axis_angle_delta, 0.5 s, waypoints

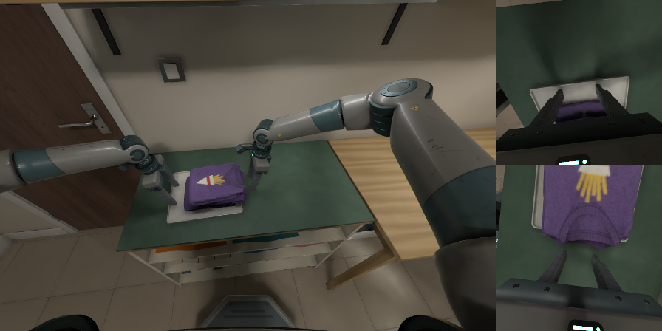R 612 -12 33, -2 17 -99, 99 17 0, 62. L 554 307 25, 3 -17 -98, 99 17 0, 80. Base. Head 0 48. Camera 135 2 666, 67 0 -75, 0 -100 0

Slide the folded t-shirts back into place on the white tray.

right position: 0.0 0.1 -0.4
left position: 0.0 0.0 -0.8
base: 0.0 0.0 0.0
head: 0.1 0.0
